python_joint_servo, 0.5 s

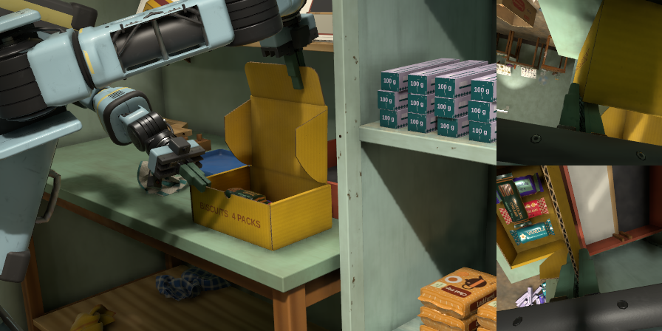R joints 126 16 -91 78 -88 85 -45, 588 -42 289, 24 7 -97, 92 30 25, 2. L joints 80 52 -94 124 38 -13 21, 396 32 92, 28 -87 -41, 95 31 0, 3. Torso joints 444. Base. Camera -43 -1342 521, 35 90 -26, 92 -38 -6
right.servo_j([2.192, 0.276, -1.587, 1.362, -1.543, 1.488, -0.793])
right.gripper.move(0.002)
left.servo_j([1.397, 0.908, -1.635, 2.171, 0.658, -0.230, 0.362])
left.gripper.move(0.003)
torso.move(0.444)
base.move(0.000, 0.000, 0.000)

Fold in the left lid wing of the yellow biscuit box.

right.servo_j([2.162, 0.405, -1.648, 1.679, -1.947, 1.212, -0.499])
right.gripper.move(0.000)
left.servo_j([1.412, 0.906, -1.652, 2.170, 0.670, -0.223, 0.356])
left.gripper.move(0.000)
